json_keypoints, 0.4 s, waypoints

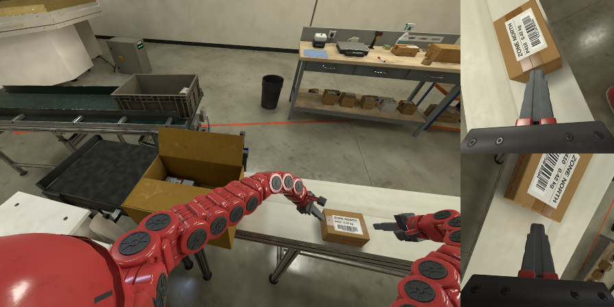R 597 -452 143, 37 23 -90, 82 39 43, 0. L 594 -252 125, 2 -69 -72, -95 22 -23, 0. Camera 164 18 842, 69 17 -71, 24 -97 0
{"right": {"points": [553.5, -479.9, 250.9, 589.2, -456.3, 138.4, 605.6, -448.5, 147.0]}, "left": {"points": [591.7, -168.5, 211.9, 584.8, -249.4, 122.9, 603.8, -253.7, 127.6]}}

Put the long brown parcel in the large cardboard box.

{"right": {"points": [553.9, -480.7, 234.8, 590.3, -456.4, 122.6, 606.4, -448.5, 131.4]}, "left": {"points": [591.3, -171.1, 197.7, 585.4, -250.2, 107.1, 604.3, -254.4, 111.8]}}
